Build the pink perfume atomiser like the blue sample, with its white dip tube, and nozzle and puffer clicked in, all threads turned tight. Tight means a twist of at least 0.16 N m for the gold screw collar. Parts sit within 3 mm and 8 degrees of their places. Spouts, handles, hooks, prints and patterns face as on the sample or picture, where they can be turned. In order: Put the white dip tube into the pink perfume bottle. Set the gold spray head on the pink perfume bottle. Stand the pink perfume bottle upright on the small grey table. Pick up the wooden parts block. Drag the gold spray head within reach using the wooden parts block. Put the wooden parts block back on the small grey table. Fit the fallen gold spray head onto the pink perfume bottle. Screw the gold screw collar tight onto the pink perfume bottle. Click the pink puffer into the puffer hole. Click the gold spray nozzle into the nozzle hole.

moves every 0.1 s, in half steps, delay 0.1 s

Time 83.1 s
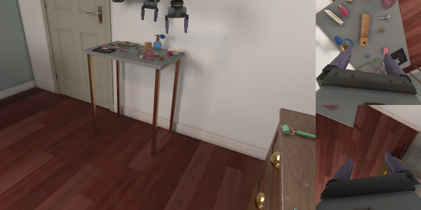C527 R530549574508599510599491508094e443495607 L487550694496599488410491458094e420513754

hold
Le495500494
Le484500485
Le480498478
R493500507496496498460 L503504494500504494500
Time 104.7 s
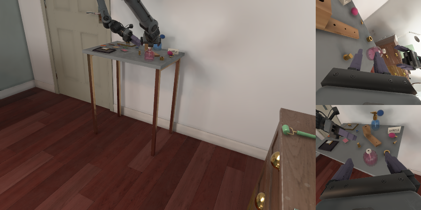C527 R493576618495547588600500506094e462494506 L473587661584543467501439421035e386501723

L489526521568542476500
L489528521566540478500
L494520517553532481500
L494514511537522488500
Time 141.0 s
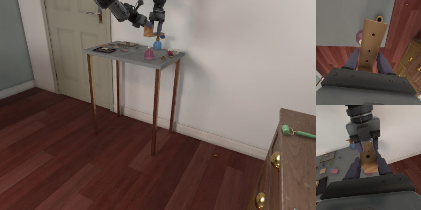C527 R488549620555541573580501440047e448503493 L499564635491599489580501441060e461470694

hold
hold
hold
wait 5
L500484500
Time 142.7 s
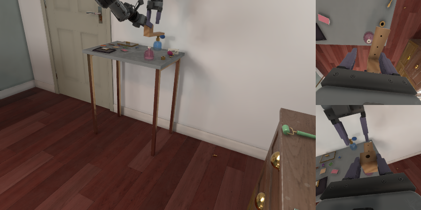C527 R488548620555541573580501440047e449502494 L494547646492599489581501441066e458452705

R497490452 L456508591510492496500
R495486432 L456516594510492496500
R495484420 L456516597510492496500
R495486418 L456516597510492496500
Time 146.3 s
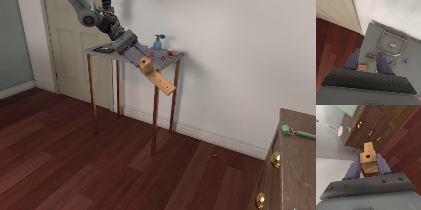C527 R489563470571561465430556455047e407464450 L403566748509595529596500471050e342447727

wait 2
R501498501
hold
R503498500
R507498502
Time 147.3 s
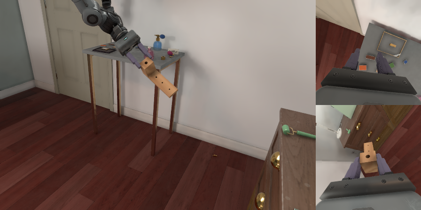C527 R492564469570562465429556458047e408463450 L403566748509595530596500471050e342447727

R542496510504500499500
R546496509506500500500e510516505
R553494508506502500500e508522506
R552494507506504500500e510524508
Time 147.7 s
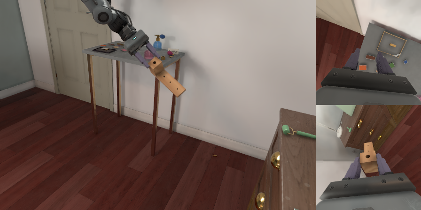C527 R502563471570563467429558460047e410466451 L403566748509595530596500471050e342447727

R555492504507506499500e512528510
R555494501509508498500e511534512
R554494497510510499500e509538513
R552494488510512499500e509540516
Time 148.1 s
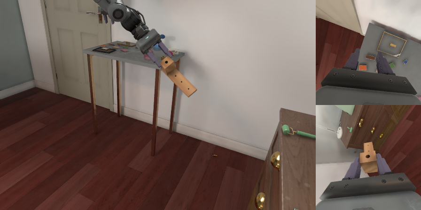C527 R514562472568565468427560466047e413473453 L404566748509595530596500471050e342447728

R549494480510514499500e506544519
R542498472510518499500e503550521
R534502461511522498500e499554523
R525506445510526496500e493554525
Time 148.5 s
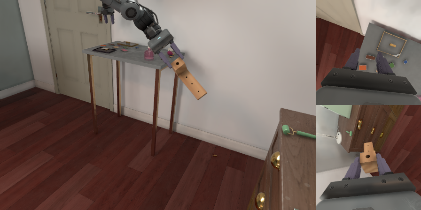C527 R524562468564569466424561480047e415483458 L404566748509595530596500471050e342447728

R512512430512530495500e490554528
R495520415513534494500e483554529
R474534397513540494500e473554530
R446546379513546494500e467550530
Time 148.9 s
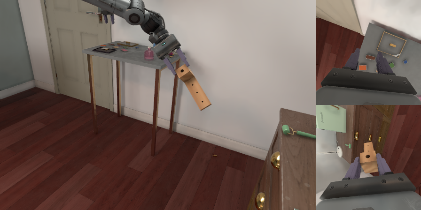C527 R527565453557571459423564504047e412495464 L404566748509595530596500471050e342447727

R417558370513548494500e456546526
R389568366510550491500e447540524
R362576369509550489500e439536526
R343576381509548489500e434532525
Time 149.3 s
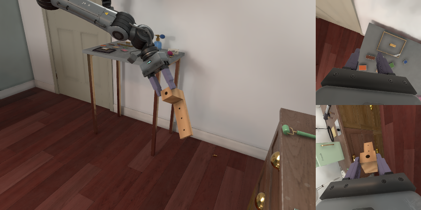C527 R509579425543573448434566537047e403506470 L404566748509595529596500471050e342447727

R331572397508546490500e432528527
R327566411505544490500e435524530
R328560427502540490500e441520530
R335552444502536490500e445516529
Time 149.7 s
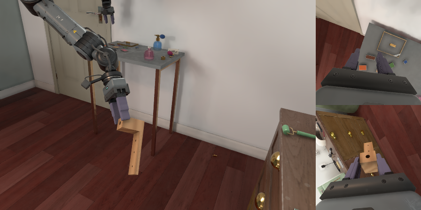C527 R472596402528574440457566561047e388512476 L404566748509595529596500471050e342447727

R348544458502532493500e451512526
R364536470500528494500e458510525
R383526479500524494500e464508522
R404520487500518494500e468506518
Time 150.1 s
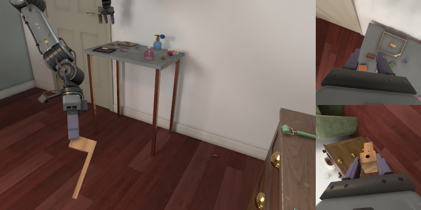C527 R437607392517574435477567571047e377515483 L403566748509595530596500471050e342447728

R427516491500514497500e480504513
R451508494499510499500e487504509
R478502496
R493500498
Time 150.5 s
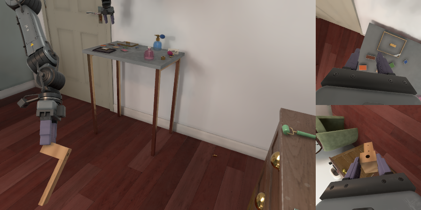C527 R420611390511574434488567573047e372516486 L404566748509595530596500471050e342447727

R499498499
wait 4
R501498499
hold
hold
hold
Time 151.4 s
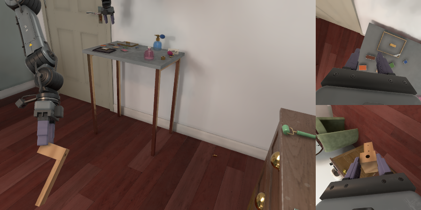C527 R419611390511574434488567573047e372516486 L404566748509595530596500471050e342447727

B500500502
B502499509
B504498518
B506496527
B507495536
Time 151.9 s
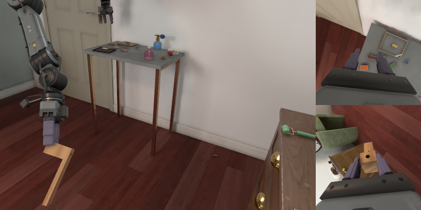C527 R426611390513574434485567573047e376516485 L400566748508595530597500474050e339447726

B509495544
B511494551
B512493557
B513493563
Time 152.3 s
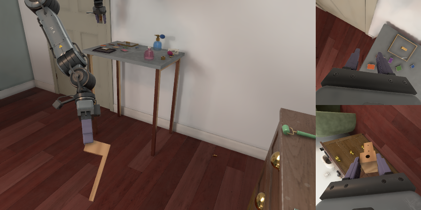C527 R456611396521574437476567570047e394516483 L384566747504595531599500487050e326447717

B514493568
B515492573
B516491576
L501502499 B517491578
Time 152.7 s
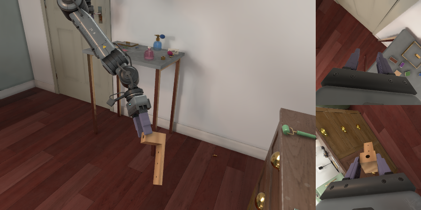C527 R502611413534574442462567564047e424516486 L358566741498595531600500508050e308447700

B517491579
B517491580
B517491578
B516491576
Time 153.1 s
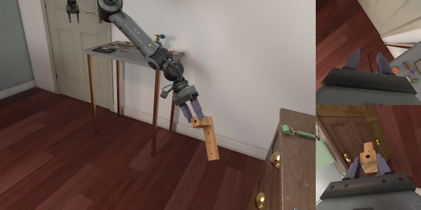C527 R551611445547574452447567552047e457516496 L331566728490595529595500532050e293447676

B515492573
B515493570
B514493565
B512493560
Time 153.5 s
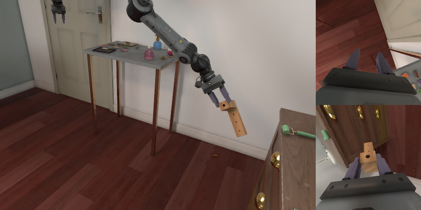C527 R588611484557574464437567539047e485516513 L309566710484595526585500553050e284447651

B511493553
B509494546
B508496538
B506497530
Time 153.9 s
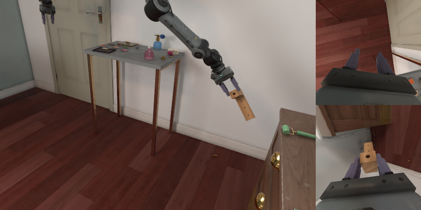C527 R609611518562574475431567528047e502516529 L296566694480595523575500566050e281447631

B504498521
B502499512
hold
hold
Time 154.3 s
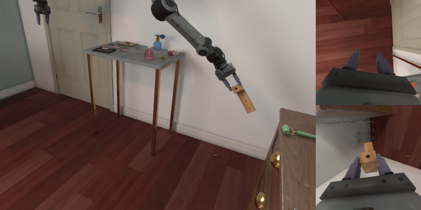C527 R615611533564574479429567523047e508516537 L291566686478595522570500571050e280447622

hold
hold
hold
R500500500
R500504500 L500506500
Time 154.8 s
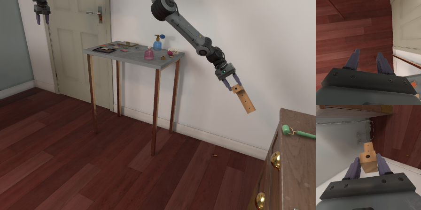C527 R615611533564574479429567523047e508516536 L291566686478595522570500571050e280447623

R500512500e499514499 L500514500e500514500
R501518501e499524496 L500522500e500524497
R501526499e497532497 L501528499e500530497
R501534499e499536499 L501534499e500536500
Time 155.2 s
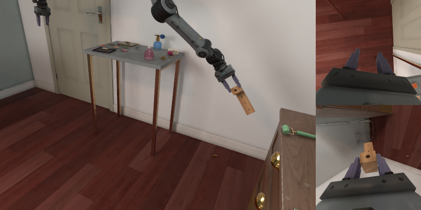C527 R615614533564574479429567523047e508518537 L291569686478595522570500571050e280450623

R500542500e500542500 L500544500e500542503
R501546501e503544506 L500550500e500544506
R501546501e504542507 L503548500e500544506
R501542501e501540501 L503542500e500540503
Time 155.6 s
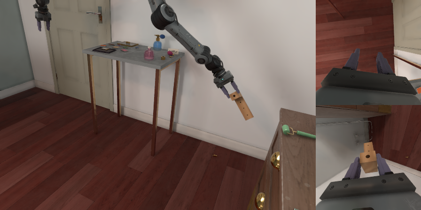C527 R615623533564574479429567523047e509527537 L291579686478595522570500571050e280459623

R500540500e500540500 L500542500e500540503
R499536499e499540499 L499540499e500540500
R500534500e497538497 L500534500e500536497
R501536499e499540499 L500536500e500538500
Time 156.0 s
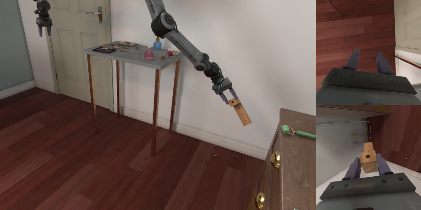C527 R615633533564574479429567523047e509536538 L291588686478595522570500571050e280468624

R503540500e500542500 L500542500e500540500
R501542501e500542500 L500544500e500544500
R500538500e497542497 L500540500e500542500
R499538499e497542500 L500540500e500540500
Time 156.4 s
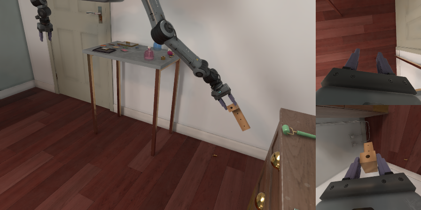C527 R615642533564574479429567523047e509545538 L291597686478595522570500571050e280477624

R500538500e499540501 L501540499e500540500
R501536501e500538500 L503538500e500540500
R503534500e500538497 L501538501e500538500
R501536499e497538497 L500538500e500538500
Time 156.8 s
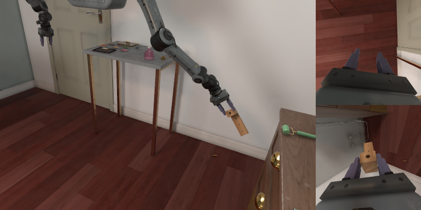C527 R615651533564574479429567523047e509554538 L291606686478595522570500571050e280486624

R500538500e499540499 L500540500e500540500
R500538500e499540499 L500538500e500538500
R500538500e499540499 L500540500e500540500
R500536500e497540497 L501538499e500540497
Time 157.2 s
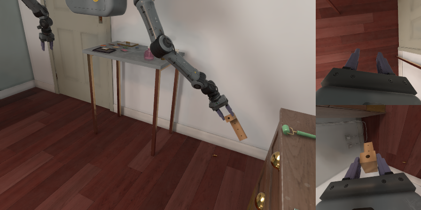C527 R615659533564574479429567523047e509563538 L291615686478595522570500571050e280494624

R500536500e497540497 L501538499e500538497
R501540499e500540500 L501542499e500540500
R501538499e500540500 L500540500e500540500
R501536501e497540500 L501540501e500538500
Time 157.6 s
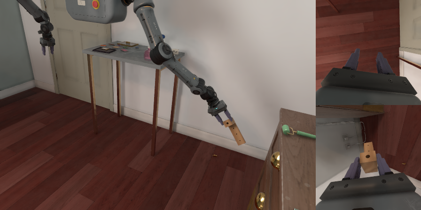C527 R615668533564574479429567523047e509572538 L291624686478595522570500571050e280503624

R500536500e497540500 L500538500e500538500
R500538500e500540500 L500538500e500538500
R500536500e499538499 L500538500e500538500
R503534500e499538499 L501538499e500538500
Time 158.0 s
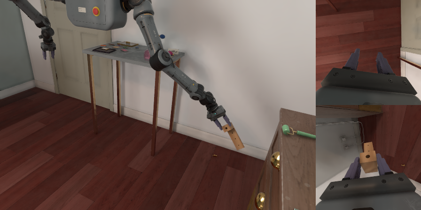C527 R615678533564574479429567523047e509583538 L291634686478595522570500571050e280514624

R503532500e497538494 L501534499e500536497
R500526500e493538490 L500526500e500536492
R500518500e493526493 L500518500e500526492
R500510500e499512499 L501512499e500514497
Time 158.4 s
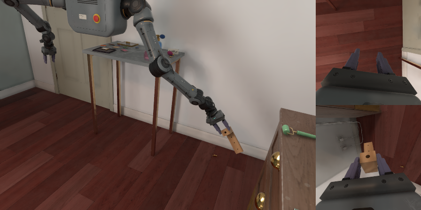C527 R615684533564574479429567523047e508589537 L291640686478595522570500571050e280520623

R501502499e501502501
L501502501
hold
hold
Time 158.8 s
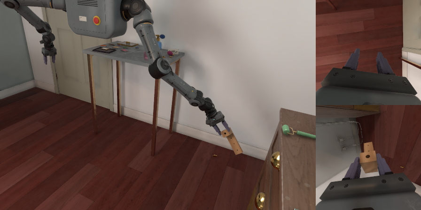C527 R615686533564574479429567523047e508590536 L291641686478595522570500571050e280522622

R500500500 L500502500
R500506500e499508499 L500508500e500506500
R501514501e499518499 L501516499e500516500
R501522501e499526499 L501524499e500524500
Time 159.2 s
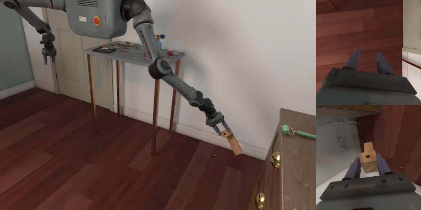C527 R615687533564574479429567523047e508591537 L291642686478595522570500571050e280522623

R501528499e499532499 L500530500e500532500
R501536499e500538500 L501538501e500538500
R500544500e501542504 L501546501e498542504
R500548500e504542507 L500550500e500542508
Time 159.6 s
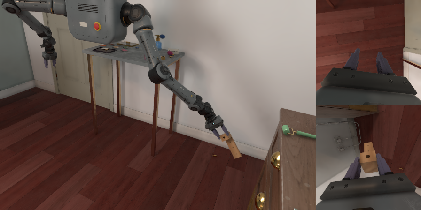C527 R615694533564574479429567523047e508598537 L291650686478595522570500571050e280529623

R501542501e503540503 L500544500e500540503
R501540501e501540501 L501542499e500540503
R501538499e500540500 L501542499e500540503
R501536499e497540497 L500538500e500538500
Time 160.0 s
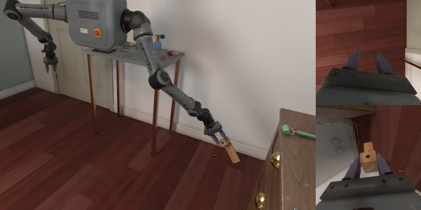C527 R615705533564574479429567523047e509607538 L291660686478595522570500571050e280538624

R500536500e497540497 L500538500e500540497
R500540500e499540501 L501540499e500540500
R500538500e499540501 L500540500e500540500
R501536501e499538499 L500538500e500538500
